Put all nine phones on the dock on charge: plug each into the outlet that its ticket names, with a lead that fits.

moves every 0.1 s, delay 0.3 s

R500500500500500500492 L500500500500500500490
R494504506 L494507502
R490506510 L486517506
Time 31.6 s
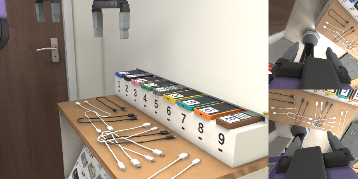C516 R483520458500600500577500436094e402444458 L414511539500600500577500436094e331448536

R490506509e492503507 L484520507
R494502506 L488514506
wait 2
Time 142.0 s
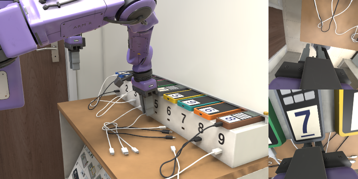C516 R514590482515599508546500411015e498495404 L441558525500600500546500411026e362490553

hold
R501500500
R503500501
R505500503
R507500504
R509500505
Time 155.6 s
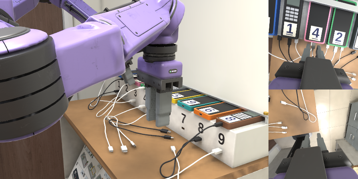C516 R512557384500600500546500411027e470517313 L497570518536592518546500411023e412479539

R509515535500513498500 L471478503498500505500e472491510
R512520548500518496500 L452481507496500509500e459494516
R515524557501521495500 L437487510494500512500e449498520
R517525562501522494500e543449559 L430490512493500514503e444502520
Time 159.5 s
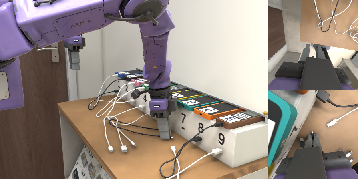C516 R525597448515599494464499407009e503493385 L441557525500600500546500411026e362488552

R500486500
R499472501
R496459507500495500500e495481490
R492455514500489500500
R486461525500480500500
R482471535500473500500
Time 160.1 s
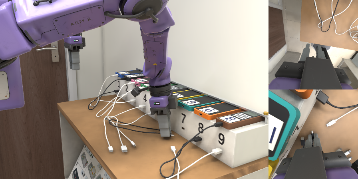C516 R525591448515599494465500406009e502489383 L441557525500600500546500411026e362488552

R478479542500468500500e498500517
R477483544500466500500e499504519
R476484544500465499500e499506520
R477485543501466499500
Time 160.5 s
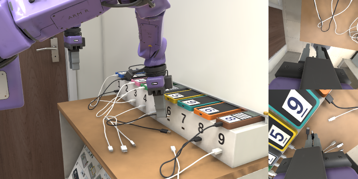C516 R521579457516599498488500401009e500485386 L441557525500600500546500411026e362488552

R482487540501469500500
R489489536501474500500
R500493526500483500500
R507496517
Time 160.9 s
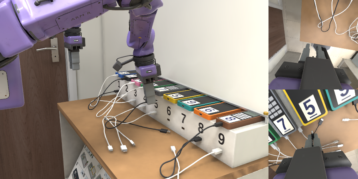C516 R513574472516599504528500404009e499487393 L441557525500600500546500411026e362488552

R508498508
R505499503
hold
hold
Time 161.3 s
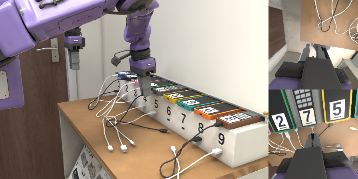C516 R512571480515599507546499411009e499489398 L441558525500600500546500411026e362488552

hold
R501500501
R503500502501500500500e501504500
R505500503e502506500
R508500504 L500500500
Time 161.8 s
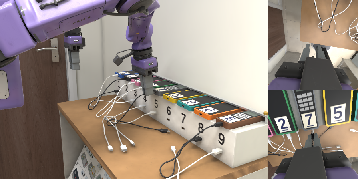C516 R513571481515599507546500411009e499489398 L441557525500600500546500411026e362488552

R509500504
R511500505
R511500506
R512500506
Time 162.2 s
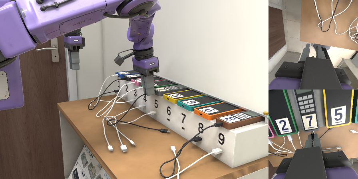C516 R515571482515599508546500411009e499491398 L441557525500600500546500411026e362488552

R510500505
R508500504
R503500501
R499500499
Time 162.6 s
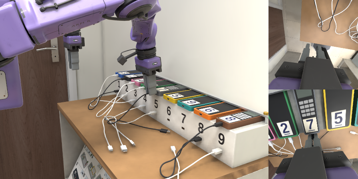C516 R516571483514599507546500411009e499492400 L440557525501600500546500411026e362488552

R498500499
hold
R498500499
hold
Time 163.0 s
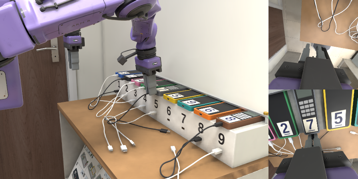C516 R516571483515599508546500411009e499491399 L441558525500600500546500411026e362488552

hold
R500500500500500500500
hold
hold
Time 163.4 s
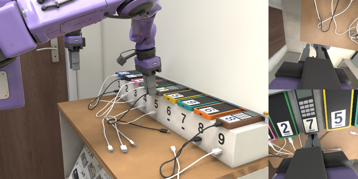C516 R516571483515598508546500411009e499491398 L441558525500600500546500411026e362488552

hold
R499500500500500500515
R499500499500500500512
hold
R500499500
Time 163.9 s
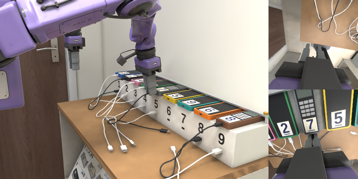C516 R516571483515598509546500411009e499491399 L441558525500600500546500411026e362488552

R500499500
R500491496500503499500
R500482490500507498500
R504482480501515496500
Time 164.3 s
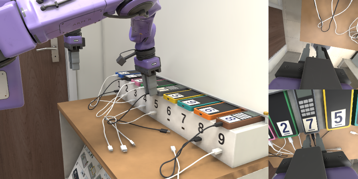C516 R516571482515598508546500411021e499491399 L441558525500600500546500411026e362488552

R509490470502523494503e497479482
R513504466502528492500e497483485
R514515467501531491500e496488494
R513524469500532491500e494491504
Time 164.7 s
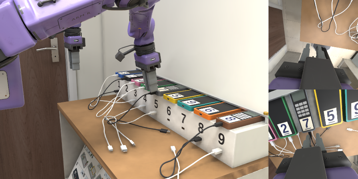C516 R517566477521598507532500405024e498484394 L441558525500600500546500411026e362488552

R511529472499532490503e494495512
R510528474499529491500
R508525478500525492500
R506517484500518495500
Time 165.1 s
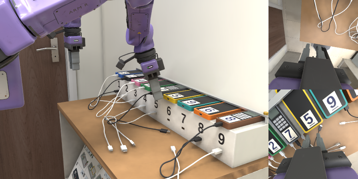C516 R522573466532595498496499400027e496481394 L441558525500600500546500411026e362488552

hold
R501503497
hold
hold
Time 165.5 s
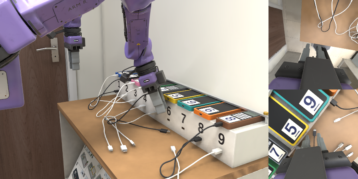C516 R524580460537592490472500404027e495481398 L441558525500600500546500411026e362488552

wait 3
R499500500
hold
hold
R500500500
hold
hold
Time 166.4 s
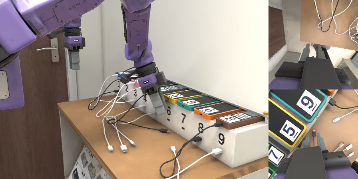C516 R524580460537592489472500404027e495481398 L441558525500600500546500411026e362488552

R500513500500494501505
R500526500500488502510e509516495
R500536499501484504500e513523493
R500537499501484504500e512524493
R500531499501489503500e509520497
R499524499501494501500e505515500
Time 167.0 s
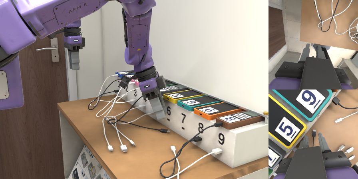C516 R524588460535593494485500401037e497485397 L441557525500600500546500411026e362488552

R499513500
hold
hold
R500501500500500500464
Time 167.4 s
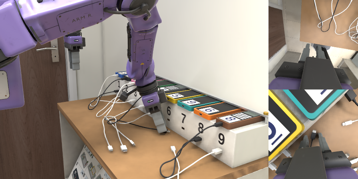C516 R524596460534594497492500400037e499491397 L441558525500600500546500411026e362488552

hold
hold
hold
hold
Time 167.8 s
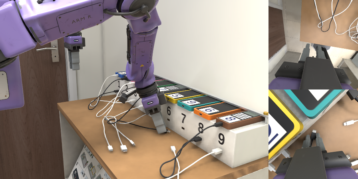C516 R524596460534594498492500400015e499491397 L441557525500600500546500411026e362488552

hold
R501485498500498500500
R502472495500495500500
R504467486500486500500e501480467
R505473475500477500500e504486452
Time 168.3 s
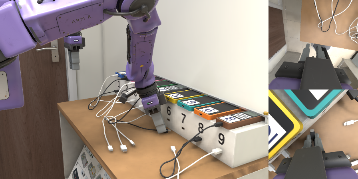C516 R524596460534594498493500400015e499490397 L441558525500600500546500411026e362488552

R507484467500469499500e506495441
R508493464500467499500e504502438
R510504470500470499500e504510449
R511512479500476499500e503514464
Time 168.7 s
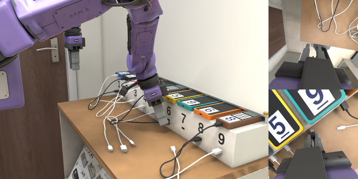C516 R525586455535594504511500401015e500485382 L441558525500600500546500411026e362488552

R514513491e504514484
R515510500500493499500
R512504503
R506502502
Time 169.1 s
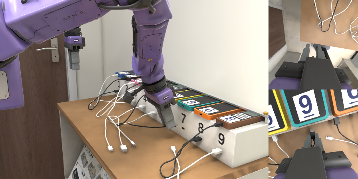C516 R529588445532593516543500410015e502489369 L441557525500600500546500411026e362488552

R502500501500500500500
R500500500
hold
hold
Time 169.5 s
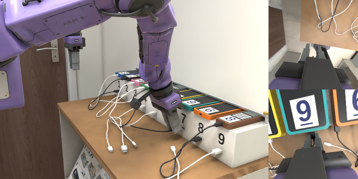C516 R532589446532593517546500411015e502490369 L441558525500600500546500411026e362488552

hold
hold
hold
hold
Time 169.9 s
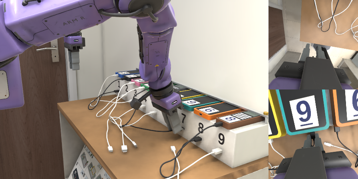C516 R532590446532593517546500411015e502490369 L441558525500600500546500411026e362488552

hold
hold
hold
hold
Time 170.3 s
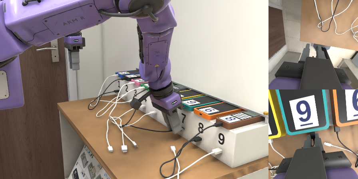C516 R532590446532593517546500411015e502490369 L441558525500600500546500411026e362488552

hold
hold
hold
R504499502
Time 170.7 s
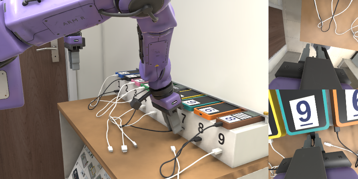C516 R532590446532593517546500411015e502490369 L441558525500600500546500411026e362488552

R508499504
R510499505
R511500505500500500500
R513500506
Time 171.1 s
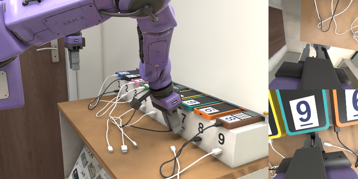C516 R533589446532593517546500411015e502490370 L441557525500600500546500411026e362488552

R515500507
R514500507
R516500508
hold
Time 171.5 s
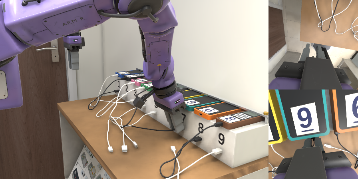C516 R535589447531594516546500411015e503491371 L440557525501600500546500411026e362488552

hold
R511500505
R506500503
R505500503
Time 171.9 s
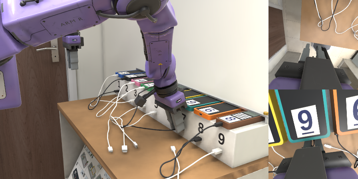C516 R535589447529594515546500411015e503491372 L439557524501600500546500411026e362488552

R505500502
hold
hold
hold
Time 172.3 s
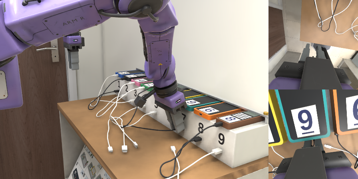C516 R535589447531594515546500411015e503490372 L440557525500600500546500411026e362488552

R506500503
R507500504
R509500505
R511500506
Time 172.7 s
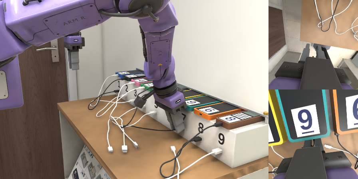C516 R535589447531594516546500411015e503490371 L440557525500600500546500411026e362488552

hold
hold
hold
hold
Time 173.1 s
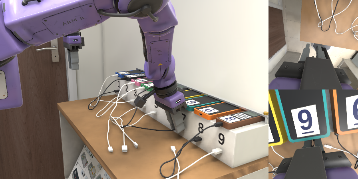C516 R535589447530594515546500411015e503491372 L440557525501600500546500411026e362488552

R506500503e500502497
R501500500e500501495
R500500500
hold
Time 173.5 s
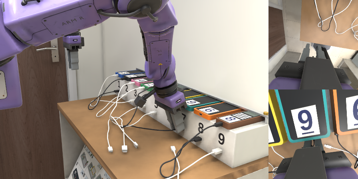C516 R535589447530594515546500411015e503491372 L440557525501600500546500411026e362488552

hold
hold
hold
hold
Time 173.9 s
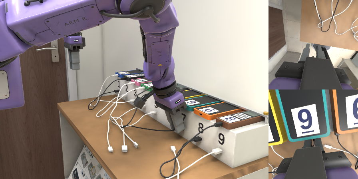C516 R535589447532593516546500411015e503490371 L441557525500600500546500411026e362488552

R500500501500500500514
R500500501500500500512
R500500500
hold
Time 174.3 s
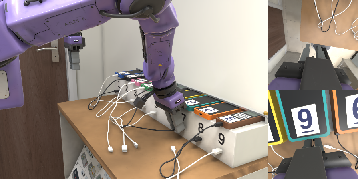C516 R535589447532593516546500411029e503490371 L441557525500600500546500411026e362488552

R498494498500499500500
R493483496500498500500
R490477493498492501500
R490481489495483503500
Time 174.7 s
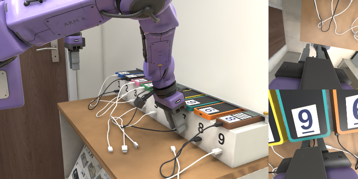C516 R535589447532593516546500411027e503490370 L441558525500600500546500411026e362488552

R492490486492475505500e498504481
R494498486491470506500e500510482
R496502485490468506497e501512485
R496503485490468506500e501511489
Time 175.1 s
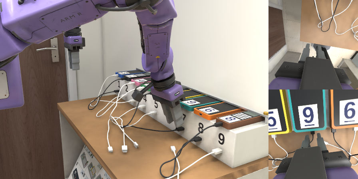C516 R531583443525595517563497422027e501488365 L440558525500600500546500411026e362488552

R496503485490468506500e501510492
R495503485490467506500e502511495
R496503485490467506500
R496503484490467506500
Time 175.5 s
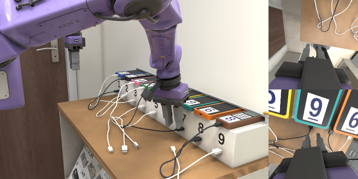C516 R530583439514598513585494448024e501491360 L441558525500600500546500411026e362488552

R497503485491469506500
R497502486492473505500
R498501490494480504500
hold
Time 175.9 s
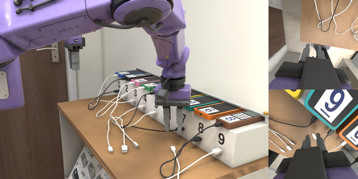C516 R529585434504600505599497484024e502494359 L441557525500600500546500411026e362488552

R499501498498495501500
hold
hold
hold
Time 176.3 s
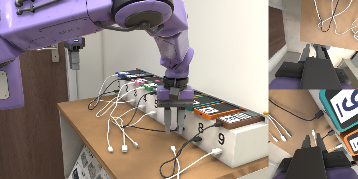C516 R528585431500600500600500502024e502495359 L441558525500600500546500411026e362488552

R500509496
R500519492e502512496
R500527489
R501527490
R501524494
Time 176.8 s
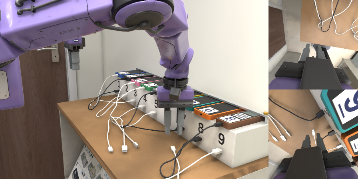C516 R528586431500600500600500502024e502496359 L441558525500600500546500411026e362488552

R500519497
hold
R499505500
hold
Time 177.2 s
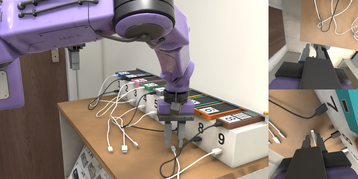C516 R529595428500600500600500502024e503500359 L441557525500600500546500411026e362488552

R500501500500500500476
hold
R500500500
hold
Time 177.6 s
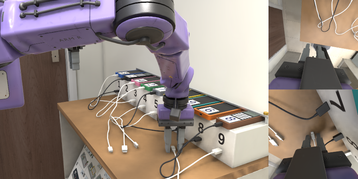C516 R528597428500600500600500502024e503500359 L441558525500600500546500411026e362488552

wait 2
R500486500
R500471500500501500500
R500458503500506500500e494482492
R499456506500513500500
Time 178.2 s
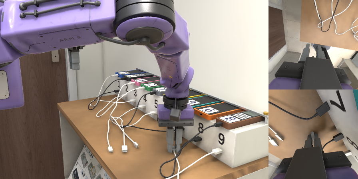C516 R528597428500600500600500502011e503500359 L441558525500600500546500411026e362488552

R499463511500522500500
R500473514500529500500
R500482517500533500500
R500486518501535500500e499486517
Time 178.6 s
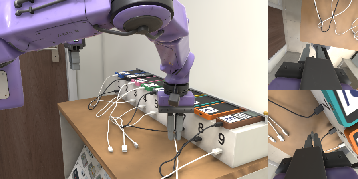C516 R528584429500600500600500493011e501493358 L441557525500600500546500411026e362488552

R499488518501536500500e499487517
R499488518501536500500e498487517
R499488517500536500500e497485519
R500487518500535500500e497486520
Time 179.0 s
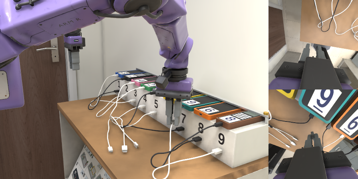C516 R528578435501600500590500456011e501488363 L441558525500600500546500411026e362488552

R502489518500533500500e497488520
R506490518501529500500
R510494515501519500500
R513496511
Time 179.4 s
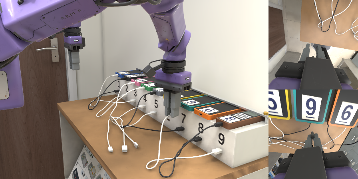C516 R528574440501600500564500423011e500483370 L441557525500600500546500411026e362488552

R510499506
hold
hold
hold
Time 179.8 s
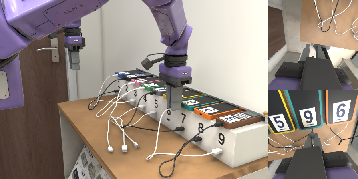C516 R531571445501600501546500411011e500483375 L441558525500600500546500411026e362488552

hold
R501500501
R503499501499501500500
R505499502
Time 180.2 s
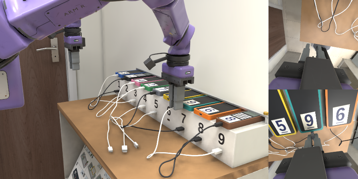C516 R532571446501600501546500411011e500483375 L441557525500600500546500411026e362488552

R507500503
R508499504
R510499505501500499500
R511499505
